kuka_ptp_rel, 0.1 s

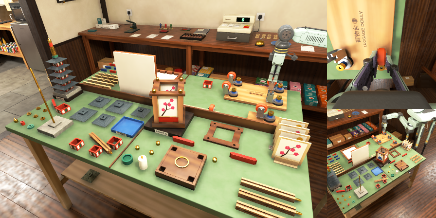R joints 98 103 -76 111 108 -97 8, 561 -284 100, 1 0 -100, 15 -99 0, 20. Torso joints 596. Base. Camera 420 936 642, 51 -66 -56, -81 -58 -5

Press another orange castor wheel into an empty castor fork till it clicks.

PTP_REL {A1 -0.05, A2 0.07, A3 0.10, A4 -0.07, A5 0.09, A6 -0.08, A7 0.02}
GRIP(11.8)
